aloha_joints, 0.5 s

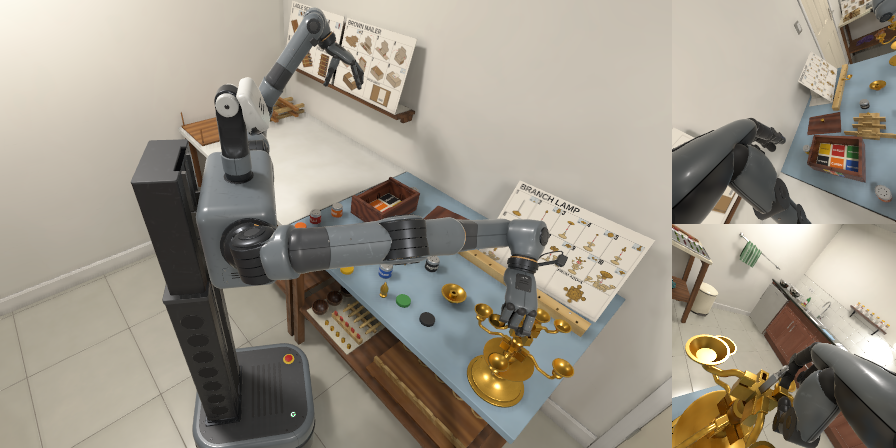R joints 102 36 -120 53 102 -108 140, 656 -338 237, -11 -17 -98, -43 -88 20, 1, tips 17 33 107, 25 57 110, 6 45 64, -14 43 56. L joints 2 88 52 94 97 -107 -4, 399 549 496, 1 0 -100, -98 20 -1, 96, tips 17 13 122, 29 -106 123, 6 -107 125, -18 -107 121. Torso joints 635. Base. Camera 125 -786 966, 16 76 -63, 98 -17 5
[0.042, 1.541, 0.914, 1.637, 1.685, -1.875, -0.069, 1.00, 0.017, 0.013, 0.122, 0.029, -0.106, 0.123, 0.006, -0.107, 0.125, -0.018, -0.107, 0.121, 1.773, 0.628, -2.098, 0.922, 1.781, -1.884, 2.443, 0.01, 0.017, 0.033, 0.107, 0.025, 0.057, 0.110, 0.006, 0.045, 0.064, -0.014, 0.043, 0.056, 0.635, 0.000, 0.000, 0.000]

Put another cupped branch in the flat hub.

[0.042, 1.541, 0.914, 1.637, 1.685, -1.875, -0.068, 1.00, 0.017, 0.013, 0.122, 0.029, -0.106, 0.123, 0.006, -0.107, 0.125, -0.018, -0.107, 0.121, 1.773, 0.628, -2.099, 0.924, 1.781, -1.884, 2.445, 0.10, 0.017, 0.028, 0.107, 0.026, 0.064, 0.109, 0.006, 0.044, 0.073, -0.013, 0.041, 0.065, 0.635, 0.000, 0.000, 0.000]
